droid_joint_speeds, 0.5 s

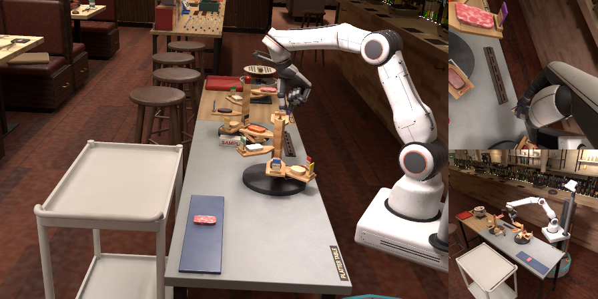R joints 14 27 75 -58 107 63, 605 -216 187, -5 25 -97, -37 -90 -21, 0, tips 21 56 176, 23 75 178, 9 64 90, -14 60 80, -31 59 73. Torso joints 413. Base. Camera -89 1497 789, 45 -80 -39, -86 -51 5

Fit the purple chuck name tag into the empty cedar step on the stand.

[-0.05, -0.03, -0.25, -0.01, 0.22, -0.88, 1.00, 0.000, 0.000, 0.000, 0.000, 0.000, 0.000, 0.000, 0.000, 0.000, 0.000, 0.000, 0.000, 0.000, 0.000, 0.000, 0.000, 0.000, 0.000, 0.000]
